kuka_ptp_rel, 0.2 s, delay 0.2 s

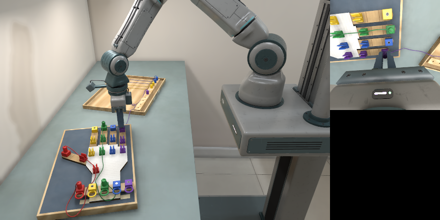R joints 22 47 35 107 -42 40 29, 554 37 68, 0 -1 -100, 16 -99 1, 11. Torso joints 574. Base. Camera 389 839 569, 1 -87 -49, -100 0 -1

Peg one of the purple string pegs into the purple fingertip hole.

PTP_REL {A1 -0.32, A2 0.48, A3 -0.45, A4 -0.10, A5 -0.30, A6 -0.44, A7 0.21}
GRIP(0.3)
